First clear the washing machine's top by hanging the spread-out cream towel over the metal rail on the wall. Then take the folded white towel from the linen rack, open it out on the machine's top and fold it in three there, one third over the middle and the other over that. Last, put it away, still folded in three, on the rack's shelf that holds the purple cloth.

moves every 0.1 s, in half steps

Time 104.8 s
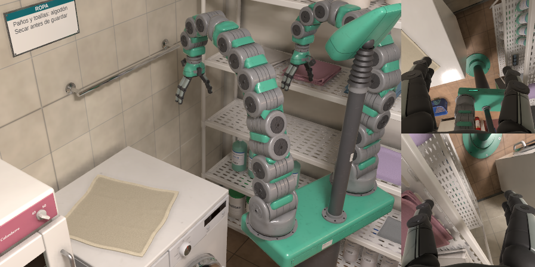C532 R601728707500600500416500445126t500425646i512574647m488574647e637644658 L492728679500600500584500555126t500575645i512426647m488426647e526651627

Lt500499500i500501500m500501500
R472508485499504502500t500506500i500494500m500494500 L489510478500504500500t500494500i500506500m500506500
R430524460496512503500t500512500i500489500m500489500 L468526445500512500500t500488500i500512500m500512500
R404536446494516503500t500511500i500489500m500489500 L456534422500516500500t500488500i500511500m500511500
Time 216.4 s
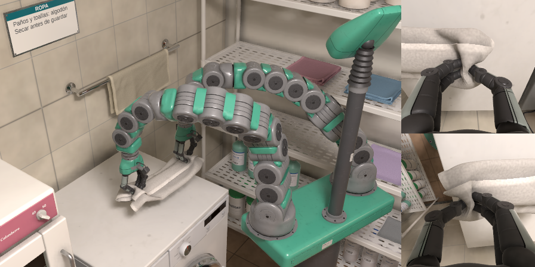C532 R484771636501600498430500429005t500491644i512514646m488514647e544685636 L438772586501600501431502428006t500509644i512485646m488485646e488673561

R533492586499530491500 L494492622502526501500
R533490586500530489500 L494492620502526501500
R531490587500530489500 L494492622504526501500
R530490589502530490500 L494492620504526501500
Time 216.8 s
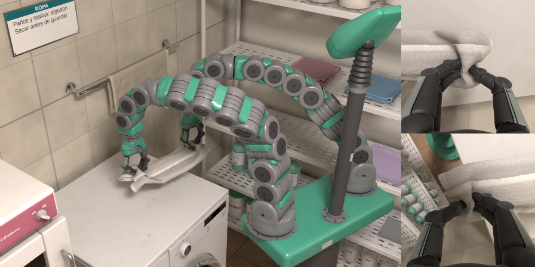C532 R491769654507600496416504446005t500492644i512513646m488514647e546684648 L437770612502600503418503442006t500508644i512485646m488485646e483673579

R533492588502530488500 L494492620501526503500
R537496583504532489500 L494492622501526503500
R539500582508532490500 L492494619503526503500
R545506578513532490500 L492492619506526502500
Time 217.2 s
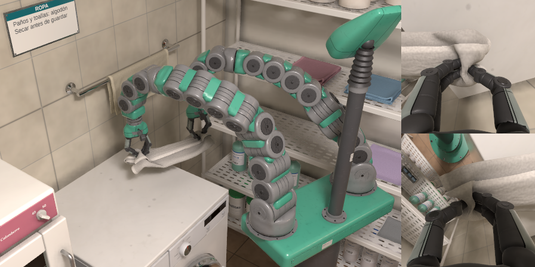C532 R499768672513599496407511466005t500493644i512514647m488515648e548684659 L436768639502600503409503459006t500506643i512483647m488483647e481674600

R551514573517532489500 L498496617504526501500i500521491m500520492
R560520566523532490500 L506502612506524502500
R566526562527534491500 L518508608509526504500m500523491
R569530559529534492500 L529514603511526504500
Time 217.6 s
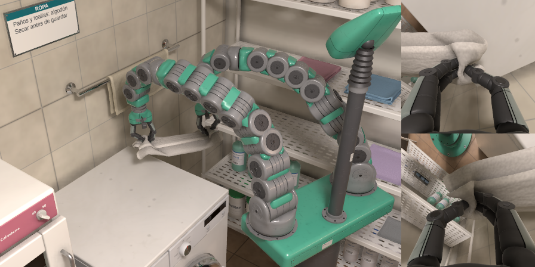C532 R509772686518598507402518492005t500496643i512516647m488519648e553682663 L440769664504600507403506477005t500502641i512479648m488479648e481678619

R573536561531534493500m500474489 L538520601514524503500t500488493
R574536559532534495500t500515491 L543522598514524503500
R574536559531534497500 L543522598516526504500i500527489
R576536558531534497500 L543522600518526505500
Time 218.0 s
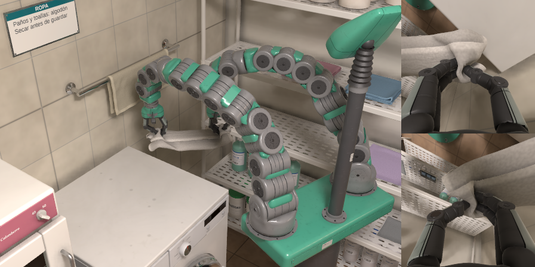C532 R523779698522595522404518519004t500497642i512517647m488519649e559681663 L451775686506599515400507496004t500500640i512478649m488479649e485682631

R575536557533532498500 L545522601518524505500t500489493
R576536553530530499500 L545522601518524505500
R579534550529528498500 L543522600517524507500m500525490
R583528547524524499500 L543522600517524507500
